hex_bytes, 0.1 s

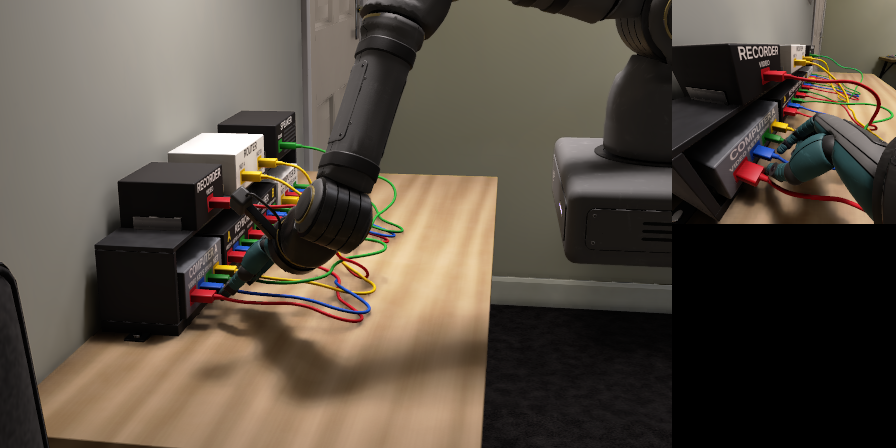R -128 368 1022, -71 69 13, 18 0 98, 8, tips 12 24 105, 13 54 106, 5 36 62. Base. Camera 1165, 0 28 96, 100 1 0

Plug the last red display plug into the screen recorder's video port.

80D7EC7A4800800800E68800800800800800800800800800800800800
